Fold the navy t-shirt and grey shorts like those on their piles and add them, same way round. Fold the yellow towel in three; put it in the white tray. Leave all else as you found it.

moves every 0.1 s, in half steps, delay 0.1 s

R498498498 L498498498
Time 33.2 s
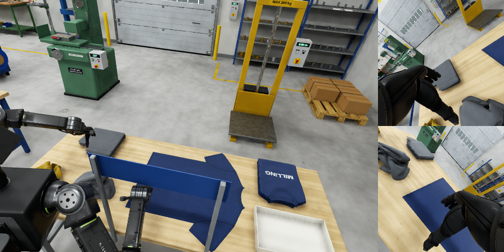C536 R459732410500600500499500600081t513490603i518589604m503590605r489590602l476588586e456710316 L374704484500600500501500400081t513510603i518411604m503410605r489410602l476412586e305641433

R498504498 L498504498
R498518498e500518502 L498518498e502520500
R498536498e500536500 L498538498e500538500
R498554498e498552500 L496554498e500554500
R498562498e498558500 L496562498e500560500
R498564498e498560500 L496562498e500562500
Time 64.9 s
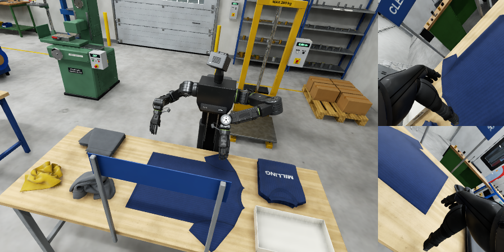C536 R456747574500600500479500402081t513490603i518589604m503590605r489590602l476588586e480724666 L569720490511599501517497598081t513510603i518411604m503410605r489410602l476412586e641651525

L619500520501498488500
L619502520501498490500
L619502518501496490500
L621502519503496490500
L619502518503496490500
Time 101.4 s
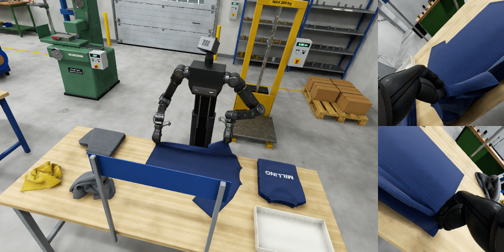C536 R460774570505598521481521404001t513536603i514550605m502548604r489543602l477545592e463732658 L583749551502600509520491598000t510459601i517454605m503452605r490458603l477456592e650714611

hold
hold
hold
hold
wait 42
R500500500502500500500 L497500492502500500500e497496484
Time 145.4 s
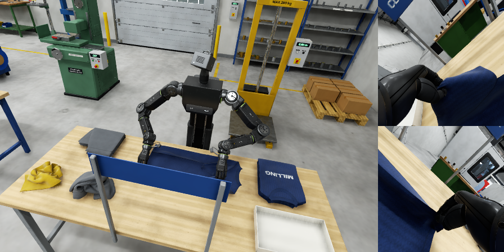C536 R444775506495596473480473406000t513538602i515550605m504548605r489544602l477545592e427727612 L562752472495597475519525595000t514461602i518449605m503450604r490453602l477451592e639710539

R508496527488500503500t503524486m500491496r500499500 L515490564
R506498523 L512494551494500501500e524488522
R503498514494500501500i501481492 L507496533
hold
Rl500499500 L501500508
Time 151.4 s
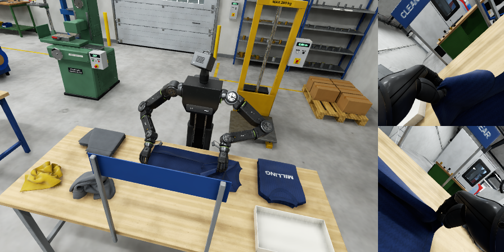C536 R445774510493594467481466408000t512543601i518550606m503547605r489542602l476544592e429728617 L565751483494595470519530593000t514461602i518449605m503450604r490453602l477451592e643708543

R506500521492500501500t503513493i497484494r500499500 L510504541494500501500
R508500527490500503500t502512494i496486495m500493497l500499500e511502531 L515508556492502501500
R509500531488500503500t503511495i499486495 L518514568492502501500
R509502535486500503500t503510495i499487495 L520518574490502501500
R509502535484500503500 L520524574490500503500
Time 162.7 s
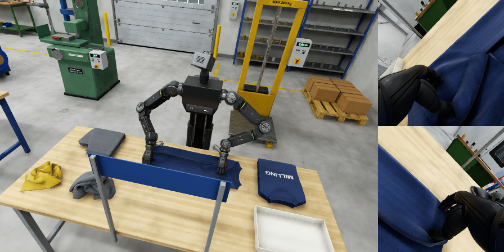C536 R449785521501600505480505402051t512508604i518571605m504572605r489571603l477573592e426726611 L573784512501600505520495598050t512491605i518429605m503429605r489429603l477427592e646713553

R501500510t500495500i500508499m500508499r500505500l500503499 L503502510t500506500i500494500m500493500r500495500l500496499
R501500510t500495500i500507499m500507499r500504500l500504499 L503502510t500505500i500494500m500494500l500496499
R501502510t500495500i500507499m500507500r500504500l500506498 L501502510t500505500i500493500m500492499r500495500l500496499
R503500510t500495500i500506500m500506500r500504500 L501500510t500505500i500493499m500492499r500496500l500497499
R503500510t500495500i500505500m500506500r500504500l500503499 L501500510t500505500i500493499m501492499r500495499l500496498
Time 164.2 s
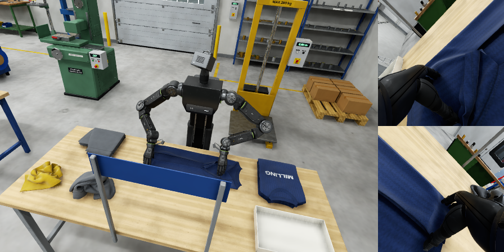C536 R450785526501600505480505402081t512490603i518589604m503594605r489590603l477585587e425725615 L574785517501600505520495598081t512510603i518409604m504406605r489410602l477415587e648713555

Ri500499500 Lm500502501
Rm500497501 Lm500502501
Rm500496500 Li500501501m500503501
Rm500496500 L502500502t500497501i500504502m500507501r500503500l500504502
R500496502m500496500 L502496502t500492501i500509501m500512500r500509500l500509504
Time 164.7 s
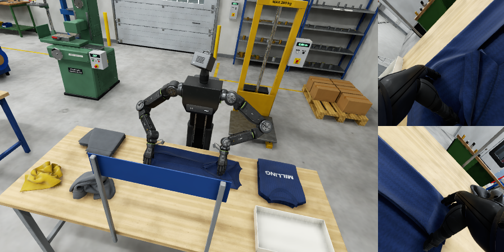C536 R450785526501600505480505402081t512490603i518589604m503592605r489590603l477585587e425725615 L574785517501600505520495598081t512510604i518412605m503408605r489411602l477416588e648713555

R500492502 L502490502t500489501i500512501m500514500r500512500l500511504
R500484502m500497501 L500482502t500488500i500512500m500512500r500512500l500505502
R500478502 L500476500t500490500i500510500m500512500r500510500l500502500
R500472502m500500501 L500472500i500503500m500502500r500505500l500499499
R502470502t500503501i500492501m500497500r500497500l500496502 L500472500t501488500i500506500m500504500r500506500l500503499
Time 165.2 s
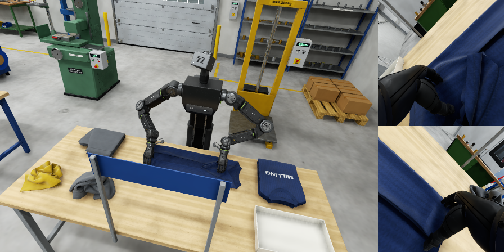C536 R450783526501600505480505402081t512489603i518589604m503588606r489590603l477586587e424723615 L574782517501600505520495598054t513494605i518428605m504426605r489427602l477427592e648711555

R502466502t500509501i500491501m500492499r500491500l500495503 L498476502500498502500t500496500m500504500
R502466504498500500500t500511501i500492501m500490499r500489499l500495502 L498482502500494500500t500493500i500509500m500511500r500509500l500508500
R499466506496500502500t500506500i500494500m500495500r500490499l500496502 L496486502500490500500t500491500i500512500m500512500r500512500l500512500
R501468508494500501500t500504500m500495500r500496500 L496488504500488500500t500490500i500512500m500512500r500512500l500513500
R503468510494500501500t500503500i500498500m500498500r500498500 L496490504500488500500t500489500i500509500m500512500r500511500l500510500
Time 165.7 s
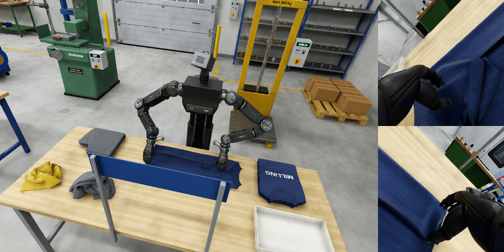C536 R450776526501600504480504402065t513500604i518576605m504579605r489577602l477578591e422721615 L574778517501600505516495599027t513481605i518442606m504439605r489442602l477441592e648711554

R503468510494500501500t500509501i500496501m500496500r500495500l500495501 L495494506500488500500t500496500i500506500m500505500r500505500l500505500
R503466510t500505500i500495500m500496500l500496501 L496498504500488500500t500496500m500505500r500503500
R501468510496500500500t500503500m500495500r500496500l500497500 L496502504500488500500t500496499i500504499m500502500
R501468510t500502499m500496500r500498500l500499500 L498508504500490500500t501489497i500507498m500504499
R501468510t500504500i500498500m500498500 L497514506500490500500t500499500i501500500m500501500
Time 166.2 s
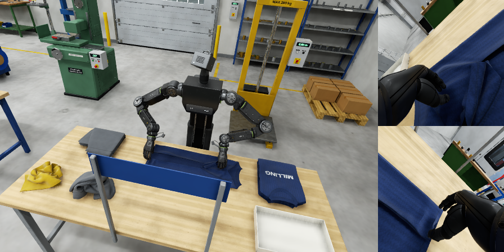C536 R451770528500600500480501402052t513507605i518571605m504572605r489572602l477573592e420717617 L573778517500600506508494599009t513471604i517451605m504448605r489448602l477446592e647714554

R503468508t501512499i500494500m500497500 L499520506498492500500i500498501
R503472508t500499500i500500501m500499500 L499522506498492500500t499504501
R503476506t500496500i500502500 L500520504
R501482506 L500516504500496500500
Rt500498500
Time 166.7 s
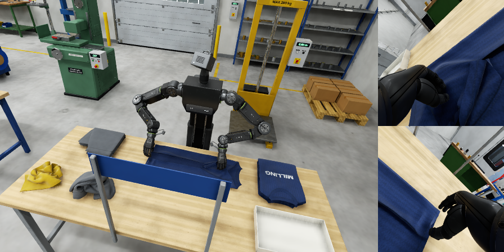C536 R451765529500600500480500402049t513508604i518570605m504570605r489571602l477573592e418714618 L572782518500600505504495600012t513473604i518449606m504448605r489448602l477446592e645716555

hold
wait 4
L502502502
hold
L502504502
hold
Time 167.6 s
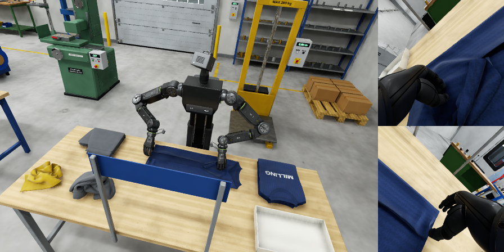C536 R451764529501600500480500402050t513508604i518571605m504570605r489571602l477573592e418714618 L572783518500600505503495600012t513473604i518449606m504448605r489448602l477446592e645717555

L500502502t500503500i500497500m500498500r500498500l500498500
L500502504
L499502506m500498500r500498500l500498500
L501502510t500504500i500496500m500496500r500496500l500496500
L501502510t500503500i500497500m500497500r500497500l500497500
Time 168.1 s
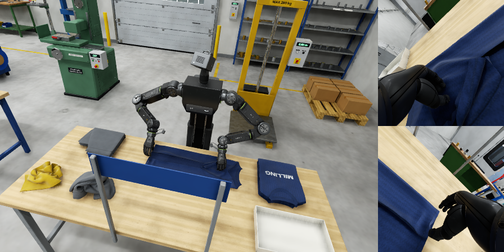C536 R451764529501600500480500402050t513508604i518571605m504570605r489571602l477573592e418714618 L572783519500600505503495600017t513476604i518446606m504446605r489445602l477444592e645717555

L501502512t500505500i500495500m500495500r500495500l500495500
L501502510t500502500i500498500m500498500r500498500l500498500
L501502510t500505500i500495500m500495500r500495500l500495500
L501502510t500502500i500498500m500498500r500498500l500498500
L501502510t500506500i500494500m500494500r500494500l500494500
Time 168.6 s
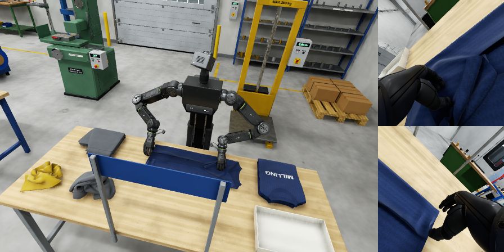C536 R451764529501600500480500402050t513508604i518571605m504570605r489571602l477573592e418714618 L572784520500600505503495600030t512482604i518439606m503439605r489439602l477437592e645717556

L501502510t500502500i500498500m500498500r500498500l500498500
L501502510t500506500i500494500m500494500r500494500l500495500
L501502510t500502500i500498500m500498500r500498500l500498500
L501502512t500507500i500494500m500494500r500494500l500494500
L501502512t500502500i500498500m500498500r500498500l500498500
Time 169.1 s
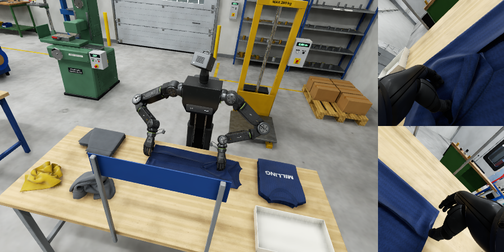C536 R451764529501600500480500402050t513508604i518571605m504570605r489571602l477573592e418714618 L573784522500600505503495600041t512487604i518434606m503434605r489433602l477432592e645718557

L501502512t500507500i500494500m500494500r500494500l500494500
L501502510t500503500i500498500m500498500r500498500l500498500
L501502510t500507500i500493500m500493500r500493500l500497500
L501502510t501503500i500496500m500496500r500497500
L501502510t501507500i500492499m500491499r500494500l500494498
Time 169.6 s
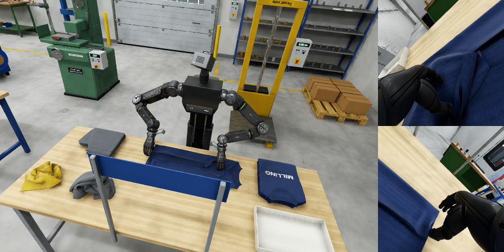C536 R451764529501600500480500402050t513508604i518571605m504570605r489571602l477573592e418714618 L573785524500600505503495600056t512495605i518426606m503426605r489426603l477427592e646718558

L501502510t500504500m500494500r500497500
L501500510t500507500i500491499m500490500r500494500l499493497
L501500510t500503500m500493500r500497500l499496498
L501500510t500506500i500491499m500490499r500494499l499494497
L501500510t500504500
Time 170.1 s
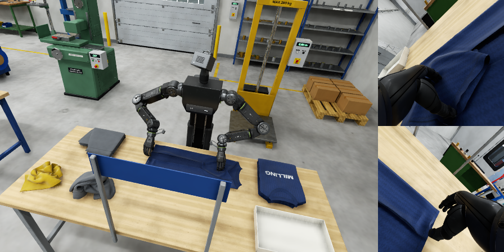C536 R451764529501600500480500402050t513508604i518571605m504570605r489571602l477573592e418714618 L573785526500600505503495600073t513502605i518416605m503417605r489419603l477421590e646718558

L501500510t500505499i500494498m500491499r500494500
L501500510t500504499m500493500r500495500l500495497
L501502510t500505499i500499500m500493500r500495500l500495497
L501502510i500502501l499495497
Lm500498500l499495497
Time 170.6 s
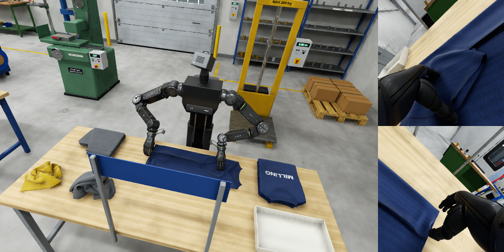C536 R451764529501600500480500402050t513508604i518571605m504570605r489571602l477573592e418714618 L573785527500600505503495600081t512510603i518408603m503405605r489410602l477417588e646718559

L500500504m500501500
Lm500502500
Lm500503500
Li500502501m500504501
Lm500505501
Rt500502500i500499500r500499500l500499500 L502496502t500492501i500504501m500508501r501504500l500504502
R504498502500496500500t500501500m500499500 L500484498500504500500t500491501i500505501m500508501r501505500
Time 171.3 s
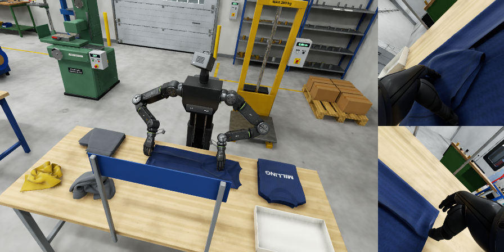C536 R451764529501600500480500402050t513508604i518571605m504570605r489571602l477573592e418714618 L573785528500600505503495600081t512510603i517412604m503408605r489410602l477415587e646718559

R510498503500490502500 L499470494500506500500i500505501r500505500
R518496504500480502500 L495452488498512500500i500501499m500506500r500505500
R526496506500474502500 L489442483498516500500t500496500i500502499m500508500r500508500l499501501
R534496507500470500500 L486444477496524502500t500493500i500504498m500512500r500512500l499505502
R539498507500468500500 L480452472498532502500t500493500m500512500r500511500
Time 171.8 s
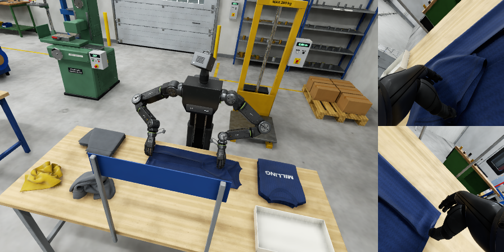C536 R454764530499600500490500401048t513509604i518570605m504570605r489571602l477572592e417712617 L572778526500600504510496599066t513500604i517422607m503420605r490421602l477421590e647715557

R545498510500466500500 L476460472498538502500t500493500i501502498m500505500r500505500
R549498510500466500500 L473466469498540502500t500495500i501501499m500504500r500503500l500504500
R551498513500466500500 L470470471498540502500t500491500i500502500
R553500513500466498500 L466474471498540502500t500498500i500502500
R557500513500466498500 L464476471498540502500t500498500i500502500
